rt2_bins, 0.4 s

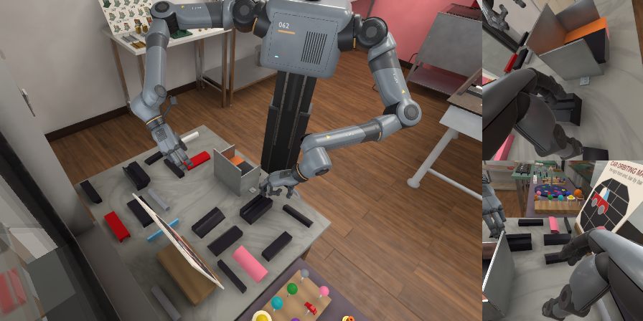R 500 -293 178, -27 41 -87, 84 54 -1, 71, tips 17 2 124, 28 90 125, 6 90 124, -13 40 67. L 469 47 77, 1 2 -100, -10 99 2, 71, tips 17 -3 123, 28 -90 125, 6 -91 125, -13 -40 67. Base. Camera 1138 67 854, -70 -17 -69, -29 95 6

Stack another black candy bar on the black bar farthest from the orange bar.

0 128 128 128 128 128 128 66 128 128 128 128 128 128 128 128 128 128 128 128 133 108 127 127 129 68 67 128 128 128 128 128 128 128 128 128 128 128 128 128 128 128
